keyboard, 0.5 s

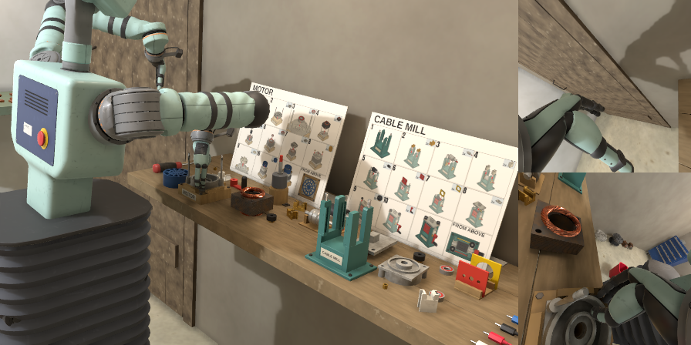R -131 556 1558, 0 99 15, -9 15 -98, 17, tips 13 25 104, 17 54 105, 4 54 105. L -310 351 1905, 0 100 0, 12 0 -99, 81, tips 13 10 103, 18 -89 104, 3 -90 105. Base. Camera 612, 2 32 95, 100 -6 0

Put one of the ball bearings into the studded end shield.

R> r26 thumb 0 0 1
